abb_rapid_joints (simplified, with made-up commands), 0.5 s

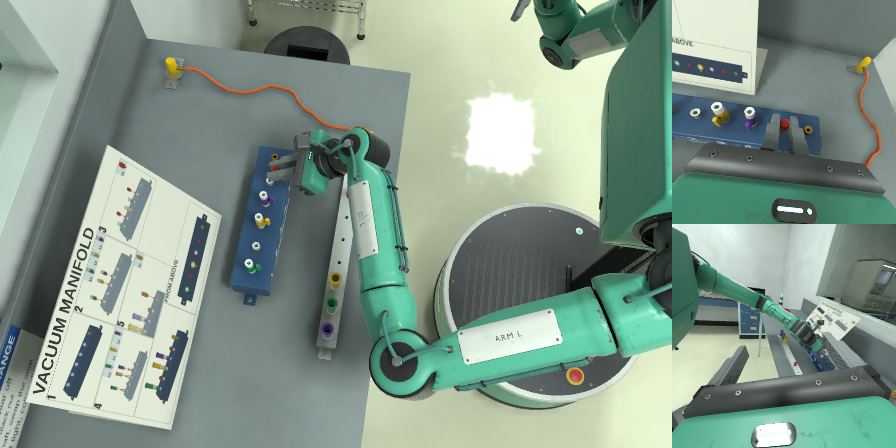R joints 8 24 33 139 -66 88 -45, 370 -246 334, 28 96 -7, 91 -24 33, 110. L joints 67 22 -83 97 16 -78 -100, 707 32 99, 80 1 -60, 1 -100 0, 13. Torso joints 619. Base. Camera 505 548 1217, 6 -36 -93, -99 -16 0
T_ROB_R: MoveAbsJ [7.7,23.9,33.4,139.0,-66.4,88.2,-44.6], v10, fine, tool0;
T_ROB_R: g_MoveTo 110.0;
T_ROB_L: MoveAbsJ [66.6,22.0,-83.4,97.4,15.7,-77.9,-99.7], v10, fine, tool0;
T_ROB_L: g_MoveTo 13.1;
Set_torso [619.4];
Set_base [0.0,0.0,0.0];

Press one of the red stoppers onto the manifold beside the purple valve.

T_ROB_L: MoveAbsJ [66.8,22.1,-83.2,95.3,16.1,-75.8,-100.5], v40, fine, tool0;
T_ROB_L: g_MoveTo 0.1;
Set_base [-0.1,0.0,0.0];
